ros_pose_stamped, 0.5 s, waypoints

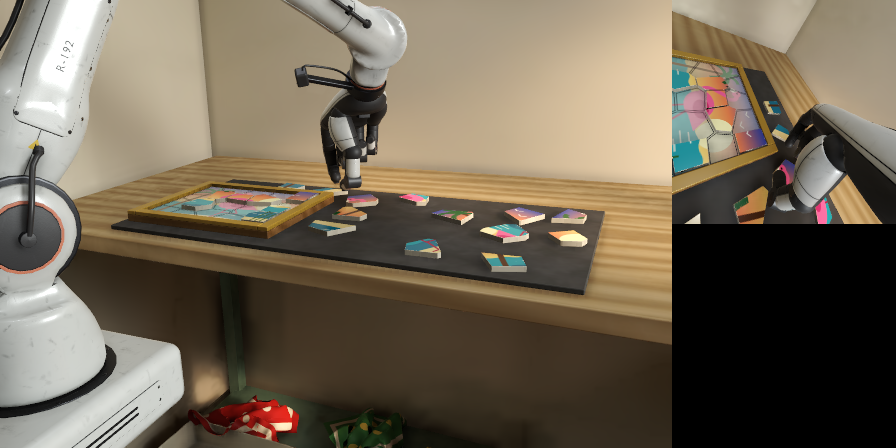R 632 -140 41, -1 1 -100, 79 61 0, 30, tips 23 31 157, 23 102 159, 9 62 106, -14 58 93, -30 56 85. Camera -385 -569 309, 88 38 -29, 39 -92 -3
pose: {position: {x: 0.6324, y: -0.1396, z: 0.0412}, orientation: {x: -0.440, y: -0.898, z: -0.002, w: 0.005}}
gripper: {position: 0.0298}
thumb: {thumb_x: 0.0228, thumb_y: 0.0308, thumb_z: 0.1569}
index: {index_x: 0.0227, index_y: 0.1023, index_z: 0.1589}
middle: {middle_x: 0.0088, middle_y: 0.0616, middle_z: 0.1055}
ring: {ring_x: -0.0139, ring_y: 0.0576, ring_z: 0.0935}
little: {little_x: -0.0301, little_y: 0.0556, little_z: 0.0845}

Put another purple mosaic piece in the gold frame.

pose: {position: {x: 0.6500, y: -0.1687, z: 0.0338}, orientation: {x: -0.445, y: -0.895, z: 0.000, w: -0.002}}
gripper: {position: 0.0294}
thumb: {thumb_x: 0.0229, thumb_y: 0.0310, thumb_z: 0.1573}
index: {index_x: 0.0226, index_y: 0.1026, index_z: 0.1592}
middle: {middle_x: 0.0088, middle_y: 0.0616, middle_z: 0.1057}
ring: {ring_x: -0.0139, ring_y: 0.0575, ring_z: 0.0929}
little: {little_x: -0.0297, little_y: 0.0559, little_z: 0.0843}
